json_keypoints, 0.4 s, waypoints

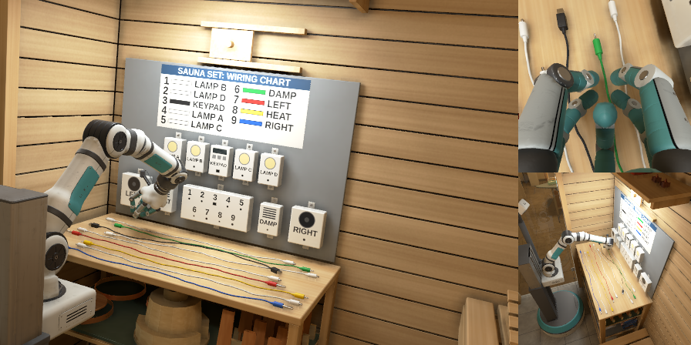R 706 144 76, 13 64 -76, 46 -72 -53, 25, tips 0 -24 147, 24 -8 147, 9 13 147, 13 -17 93, -15 -5 147. Base. Camera -893 -927 609, 92 35 -17, 37 -92 11
{"arm": {"points": [691.0, 67.2, 167.5, 696.1, 159.8, 88.1, 716.4, 127.7, 64.6], "thumb": [0.0, -24.0, 146.6], "index": [24.0, -8.0, 147.0], "middle": [9.4, 13.0, 146.7], "ring": [12.6, -16.7, 93.5], "little": [-15.5, -4.9, 146.8]}, "base": [0.0, 0.0, 0.000]}

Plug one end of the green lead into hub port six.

{"arm": {"points": [709.0, 128.3, 126.0, 698.4, 222.9, 49.4, 724.6, 194.8, 24.7], "thumb": [0.0, -25.0, 147.5], "index": [24.1, -7.8, 147.3], "middle": [9.5, 12.7, 147.2], "ring": [12.6, -16.6, 93.8], "little": [-16.0, -5.0, 147.1]}, "base": [0.1, 0.2, 0.001]}
